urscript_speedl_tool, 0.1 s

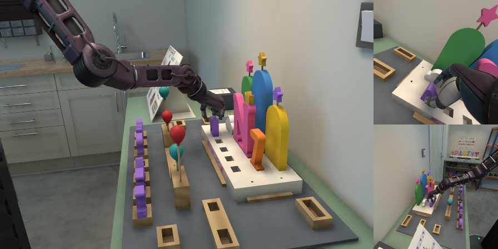R 69 361 998, 1 97 26, 99 -4 12, 22, tips 13 15 105, 13 63 105, 5 36 61, -9 35 52, -19 34 48. Base. Camera 463, -2 36 93, 100 6 0

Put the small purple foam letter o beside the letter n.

speedl(in_tool([0.040, -0.035, -0.178, 0.00, 0.00, 0.00]), a=5)
rq_move(184)
set_thumb([0.000, 0.000, 0.000])
set_index([0.000, 0.000, 0.000])
set_middle([0.001, 0.003, 0.012])
set_ring([0.000, 0.000, 0.000])
set_little([0.000, 0.000, 0.000])
set_base([0.000, 0.000, 0.00])
